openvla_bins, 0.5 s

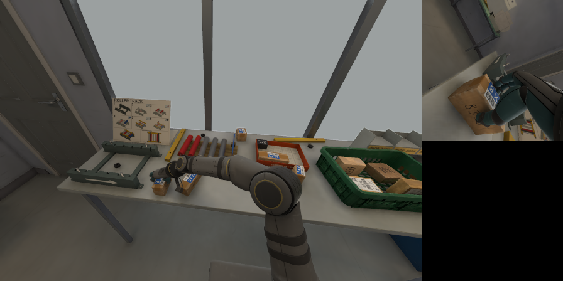R -229 187 655, -19 58 79, -98 -19 -9, 47, tips 13 9 105, 18 70 106, 3 70 105. Base. Camera 1443, 0 -80 -60

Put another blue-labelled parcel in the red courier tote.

134 97 109 128 130 131 104 129 129 128 128 128 128 128 128 128 128 128 128
